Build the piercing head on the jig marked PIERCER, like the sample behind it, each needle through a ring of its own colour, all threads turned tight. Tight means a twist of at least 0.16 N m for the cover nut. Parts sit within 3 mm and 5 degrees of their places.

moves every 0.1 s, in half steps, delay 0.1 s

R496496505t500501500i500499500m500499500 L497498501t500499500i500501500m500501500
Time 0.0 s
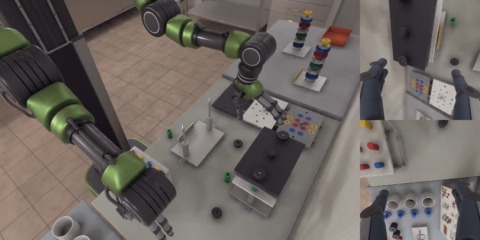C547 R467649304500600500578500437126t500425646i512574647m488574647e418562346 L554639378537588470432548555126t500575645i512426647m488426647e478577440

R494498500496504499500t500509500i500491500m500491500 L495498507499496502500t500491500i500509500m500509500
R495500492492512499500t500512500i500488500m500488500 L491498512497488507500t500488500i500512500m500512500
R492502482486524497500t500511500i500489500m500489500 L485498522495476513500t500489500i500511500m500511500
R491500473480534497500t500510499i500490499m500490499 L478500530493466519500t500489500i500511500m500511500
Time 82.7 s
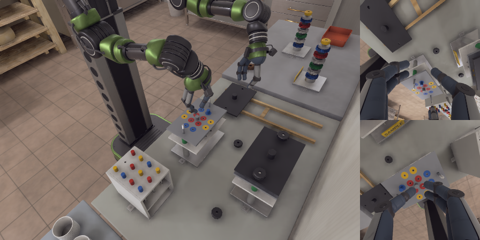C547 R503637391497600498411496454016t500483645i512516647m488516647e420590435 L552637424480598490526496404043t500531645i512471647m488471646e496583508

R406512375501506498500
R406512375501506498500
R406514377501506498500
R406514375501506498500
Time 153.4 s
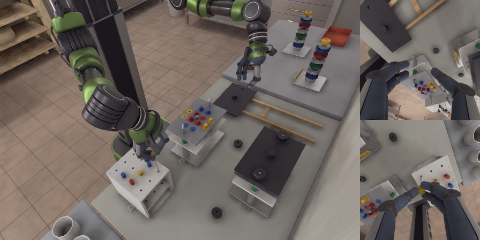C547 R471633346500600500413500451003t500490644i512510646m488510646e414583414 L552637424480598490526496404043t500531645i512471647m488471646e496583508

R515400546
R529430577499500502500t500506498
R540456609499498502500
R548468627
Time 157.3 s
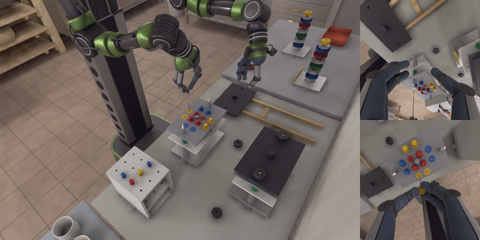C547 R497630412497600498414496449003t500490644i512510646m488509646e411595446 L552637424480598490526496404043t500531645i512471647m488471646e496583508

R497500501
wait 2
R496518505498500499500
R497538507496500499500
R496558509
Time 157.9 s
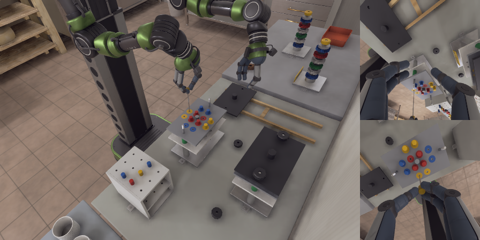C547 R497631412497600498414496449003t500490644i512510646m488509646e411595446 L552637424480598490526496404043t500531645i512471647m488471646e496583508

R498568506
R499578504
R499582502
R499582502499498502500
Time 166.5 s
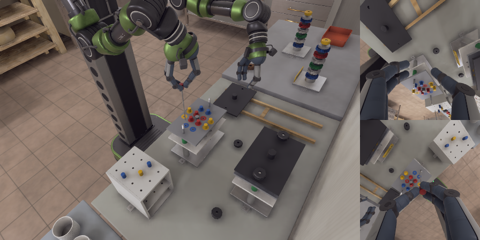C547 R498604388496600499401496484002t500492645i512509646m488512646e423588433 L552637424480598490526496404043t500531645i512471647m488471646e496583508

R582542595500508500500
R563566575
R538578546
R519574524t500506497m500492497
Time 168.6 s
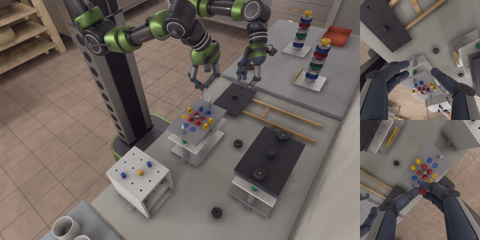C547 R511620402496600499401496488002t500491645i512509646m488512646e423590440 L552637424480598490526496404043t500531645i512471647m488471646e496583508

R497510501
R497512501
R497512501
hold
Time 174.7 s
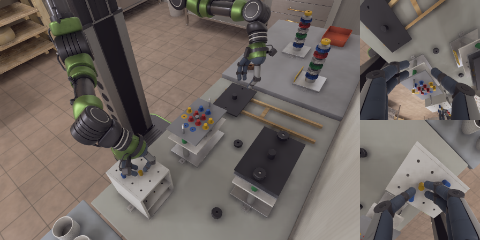C547 R456655344500600501400500491016t500483645i512516647m488516647e405589421 L552637424481598490526496404043t500531645i512471647m488471646e496583508

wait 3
R499498504
hold
Rt500504500i500495500m500495500
R499496504t500505500i500494500m500494500
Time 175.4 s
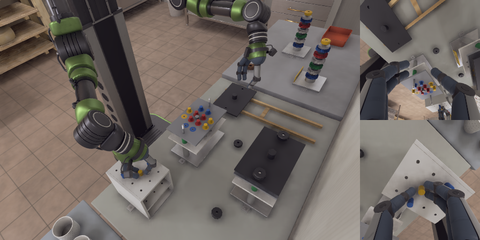C547 R456658344500600500400500491016t500483645i512516647m488516647e405589421 L552637424480598490526496404043t500531645i512471647m488471646e496583508

Ri500494500m500494500
R501494503t500505500i500494499m500494499
R501492503t500505500i500494499m500494499
R499472502t500501499i500499499m500498499
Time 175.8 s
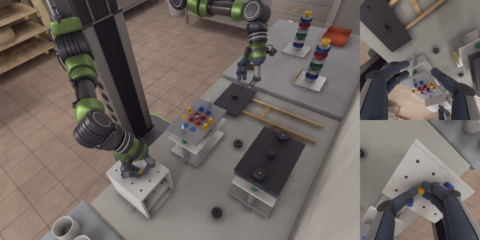C547 R456658344500600500400500491006t500487646i512510647m488510647e405589421 L552637424480598490526496404043t500531645i512471647m488471646e496583508

R499446504t500504498i500497499m500497499
R499412504t500507496i500495497m500494497
R499384504t500509496i500494497m500493497
R499366504
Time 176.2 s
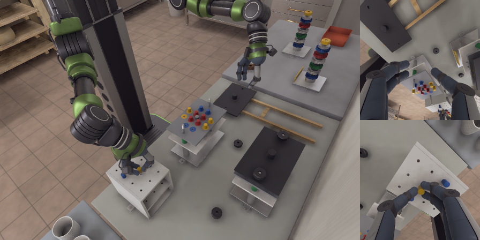C547 R456652344500600500400500491004t500488645i512509646m488509647e405590422 L552637424480598490526496404043t500531645i512471647m488471646e496583508

R499358504i500494498
R500356506t500507497
R506360513
R519380535502498501500
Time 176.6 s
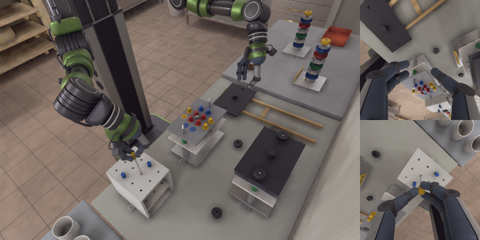C547 R456628344500600500400500491002t500489645i512509646m488508646e406589421 L552637424480598490526496404043t500531645i512471647m488471646e496583508

R532408561501496503500
R549444591501492503500
R560472613499492502500
R567490624499490502500
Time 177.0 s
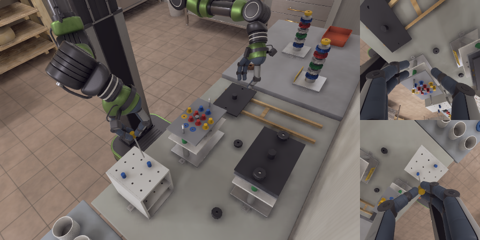C547 R462614353499600500401499489002t500490644i512509646m488508646e408590424 L552637424481598491526496404043t500531645i512471647m488471646e496583508

R570498627499490502500
R570500627501490503500
R570502627501490503500
R569502629501490503500
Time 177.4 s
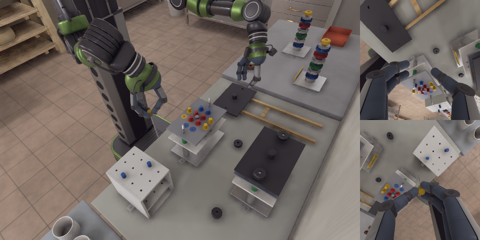C547 R473614372498600499401498484002t500490644i512509646m488508646e409593434 L552637424480598490526496404043t500531645i512471647m488471646e496583508

R570502627499490502500
R571504629499490502500
R568508624499490502500
R559530610501490503500
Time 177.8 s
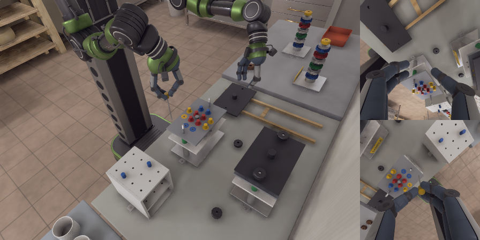C547 R483614389496600499402496479002t500490644i512509646m488508646e410594440 L552637424480598490526496404043t500531645i512471647m488471646e496583508

R548554589
R529568558
R514568531
R504548512501498498500
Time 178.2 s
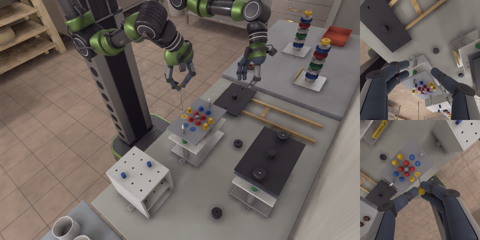C547 R492622405495600499403495475002t500490644i512509646m488508646e409595446 L552637425480598490526496404043t500531645i512471647m488471646e496583508

hold
hold
hold
hold
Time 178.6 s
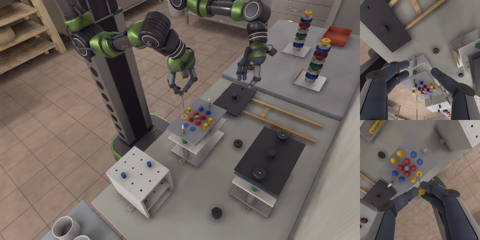C547 R492627406495600499404495474002t500490644i512509646m488508646e408595446 L552637424480598490526496404043t500531645i512471647m488471646e496583508

hold
R496504500
R494510498
R494512498
R496510499
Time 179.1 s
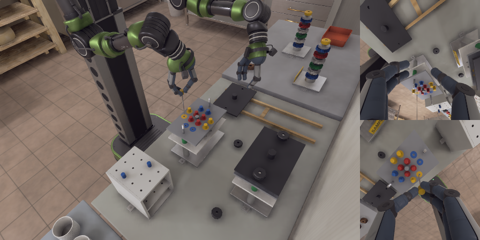C547 R492628405495600499404495474002t500490644i512509646m488508646e407595446 L552637424480598490526496404043t500531645i512471647m488471646e496583508

R497510501
R497512501
R497510501
hold
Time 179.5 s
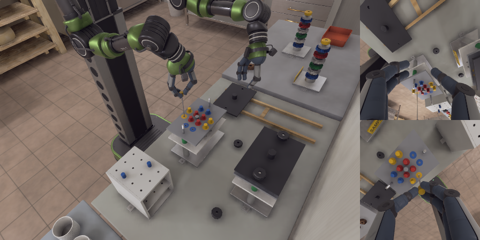C547 R492630405495600499404495474002t500490644i512509646m488508646e407596447 L552637424480598490526496404043t500531645i512471647m488471646e496583508

R499502502
hold
hold
hold
R499518504496500500500
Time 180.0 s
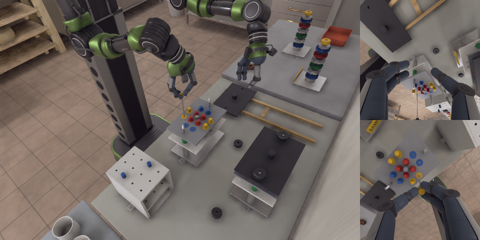C547 R492631405495600499404495474002t500490644i512509646m488508646e407596447 L552637424480598490526496404043t500531645i512471647m488471646e496583508

R498538506494500500500
R497558507
R498568506
R499576504
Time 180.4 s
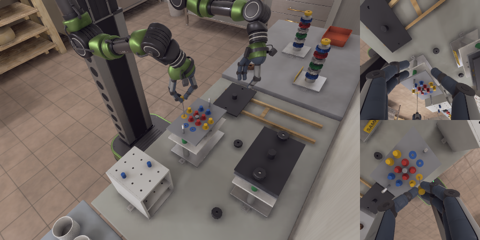C547 R492636406495600497404495474002t500490644i512509646m488508646e405596448 L552637424480598490526496404043t500531645i512471647m488471646e496583508

R499582502499500502500
R500580500
R500574500499500502500
R499560502
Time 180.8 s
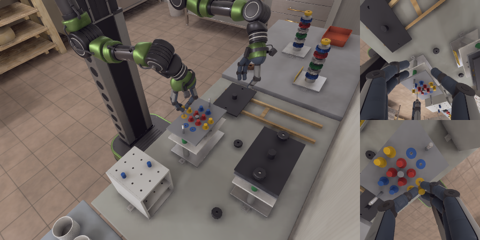C547 R492650406494600497404494474002t500490644i512509646m488508646e404596449 L552637424480598490526496404043t500531645i512471647m488471646e496583508

R499544502
R499526502
hold
hold
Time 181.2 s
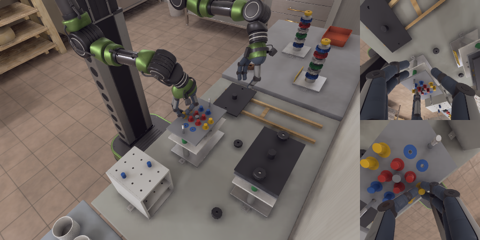C547 R492656406494600496404493474002t500490644i512509646m488508646e405596449 L552637424480598490526496404043t500531645i512471647m488471646e496583508

R497500501
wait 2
Rt500503499i500496499m500497499
Rt500499500i500499500m500499500
R499500502t500498500i500502500m500502500
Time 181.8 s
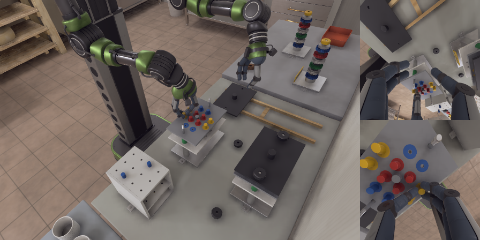C547 R492657406494600496404493474003t500489645i512509647m488508646e404596449 L552637424480598490526496404043t500531645i512471647m488471646e496583508

Rt500498500i500503500m500503500
Rt500498500i500503500m500503500
hold
hold
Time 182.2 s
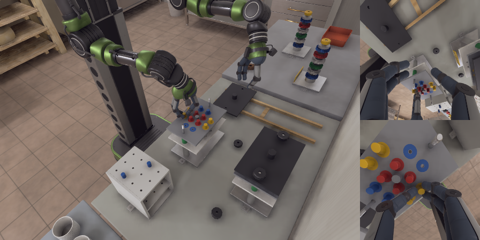C547 R492657406494600496404493474008t500486645i512512647m488511647e405596449 L552637424480598490526496404043t500531645i512471647m488471646e496583508

Ri500502500m500503500
R497496501
R497492501t500499500
R497478501
R498456499
R492434488500504500500t500498501i500502500m500502500
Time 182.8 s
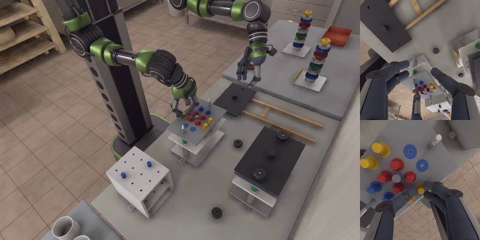C547 R492656406494600496404493474012t500485645i512514647m488514647e404596449 L552637424480598490526496404043t500531645i512471647m488471646e496583508

R480420467500512500500
R464426437501520498500
R447448407501530496500t500499500
R434472385501536496500
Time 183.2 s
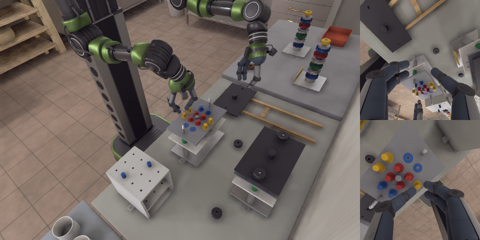C547 R490645402495600497402494479015t500484646i512516647m488516647e404596448 L552637424480598490526496404043t500531645i512471647m488471646e496583508

R429488372500540496500
R426496367500542496500
R426498367500542496500
R426500369500542496500
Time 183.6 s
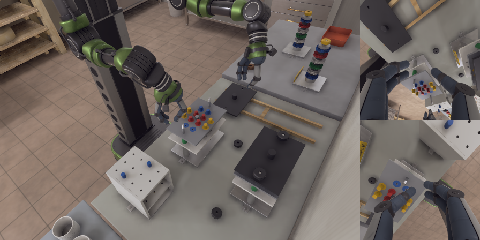C547 R480642383497600499400497499016t500483646i512516647m488516647e403596445 L552637424480598490526496404043t500531645i512471647m488471646e496583508

R427498370501542496500
R431512378501538496500
R439532391501534496500
R452558418499526497500
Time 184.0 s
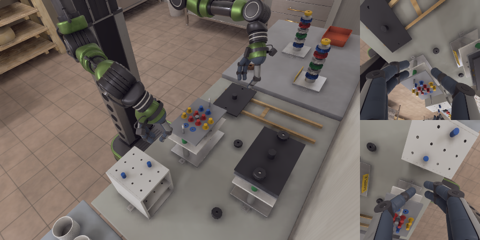C547 R467643360499600500403499523016t500483646i512516647m488516647e404594436 L552637424480598490526496404043t500531645i512471647m488471646e496583508

R470576448
R484578475498510499500
R493564491
R498542499
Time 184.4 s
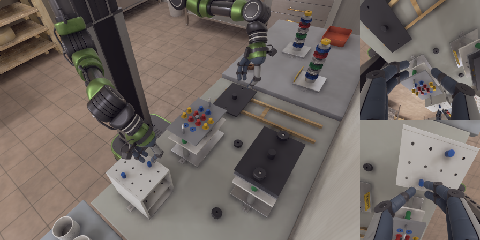C547 R462654351500600501405500532016t500483646i512516647m488516647e404593433 L552637424481598490526496404043t500531645i512471647m488471646e496583508

R499522504
hold
R499502504
hold
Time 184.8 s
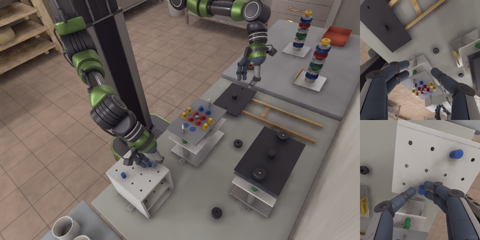C547 R462658351500600500406500533016t500483646i512516647m488516647e404593433 L552637424480598490526496404043t500531645i512471647m488471646e496583508

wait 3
R501498503
hold
hold
R501496503t500505500i500495500m500495500
hold
R499494502t500505500i500495500m500495500
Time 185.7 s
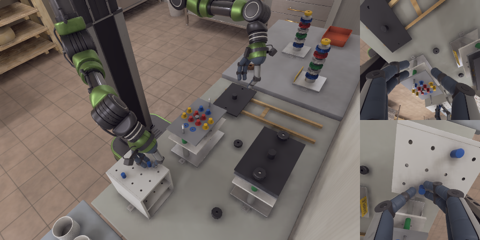C547 R463658351500600500406500533012t500485646i512514647m488514647e404593433 L552637424480598490526496404043t500531645i512471647m488471646e496583508

R499492502t500505500i500494500m500494500
R499474502t500505500i500494500m500494500
R499448502t500501499i500499499m500499499
R499414502t500504498i500497498m500498498
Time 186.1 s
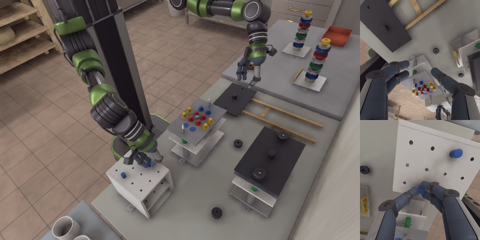C547 R463656351500600500406500533004t500488646i512510648m488510648e404593433 L552637424480598490526496404043t500531645i512471647m488471646e496583508

R499386502t500508496i500494497m500496497
R499366504t500509496i500493497m500494498
R499358504m500494498
R499356504i500493497
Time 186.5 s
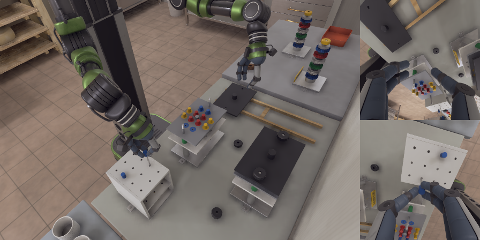C547 R463639351501600500406501533003t500490645i512510647m488510646e404593433 L552637424480598490526496404043t500531645i512471647m488471646e496583508

R502362505
R513380518
R530404535501500503500
R555430559
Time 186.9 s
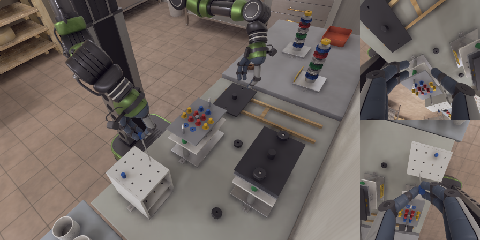C547 R465617353500600500406500533002t500490645i512509646m488510646e407592429 L552637424480598490526496404043t500531645i512471647m488471646e496583508

R575450578500498504500
R591462592500498504500
R597466599500500504500
R598468601503500503500
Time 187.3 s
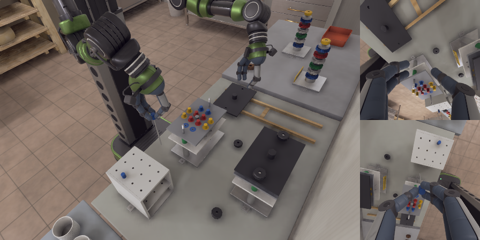C547 R477610366498600500405498532002t500490645i512509646m488510646e412591431 L552637424480598490526496404043t500531645i512471647m488471646e496583508

R597472601503500503500
R595488598
R590510594501500503500
R575546578501500503500
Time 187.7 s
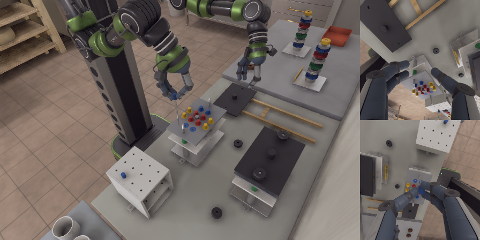C547 R491608379496600501406496532002t500490645i512509646m488510646e417591433 L552637424480598490526496404043t500531645i512471647m488471646e496583508

R556576560
R533586536
R516578519
R503552508
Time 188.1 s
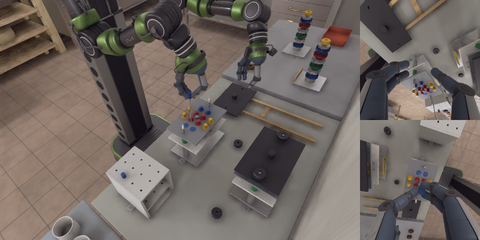C547 R500618387495600502406494533002t500490645i512509646m488510646e419591438 L552637424480598490526496404043t500531645i512471647m488471646e496583508

R499528504
hold
hold
hold
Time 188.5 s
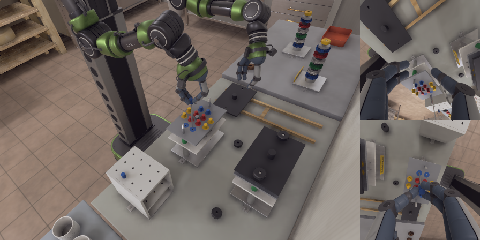C547 R500623388495600502406495533002t500490645i512509646m488510646e418592439 L552637424480598490526496404043t500531645i512471647m488471646e496583508

hold
R499504502
R500508504
R500510504
R500510504
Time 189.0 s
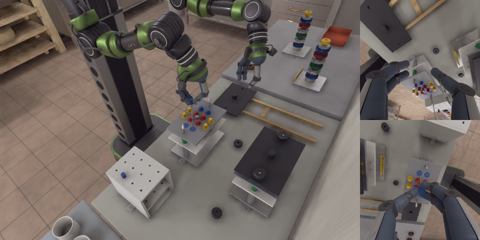C547 R501624388495600502406495533002t500490645i512509646m488510646e417592439 L552637424480598490526496404043t500531645i512471647m488471646e496583508

R499512502
R499514502
R497510501
hold
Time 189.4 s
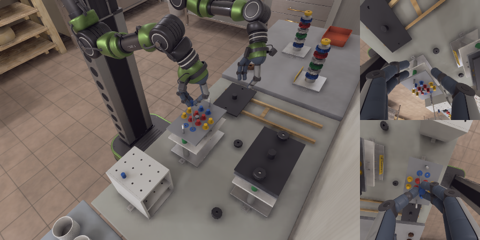C547 R501626388495600502406495533002t500490645i512509646m488510646e417592440 L552637424480598490526496404043t500531645i512471647m488471646e496583508

hold
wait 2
Rm500493497
R497502501
R496516500501500498500
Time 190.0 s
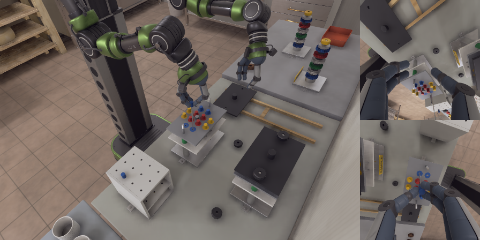C547 R501627388495600502406495533002t500490645i512509646m488509646e417592440 L552637424480598490526496404043t500531645i512471647m488471646e496583508

R492532499500500496500
R491550501500500494500
R494560500
R496566500
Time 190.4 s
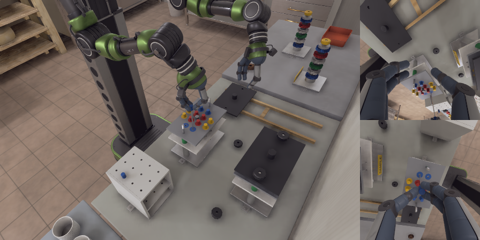C547 R500632388497600502405497532002t500490645i512509646m488509646e415593441 L552637424480598490526496404043t500531645i512471647m488471646e496583508

R497570501501502498500
R500580500500506500500
R500586500501510503500
R500580500501512503500
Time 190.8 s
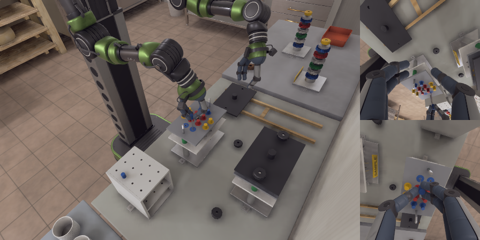C547 R500644388498600502406497534002t500490645i512509646m488509646e413593442 L552637424480598490526496404043t500531645i512471647m488471646e496583508

R500568500499510502500
R499550502
R499536502
R499522502500502500500
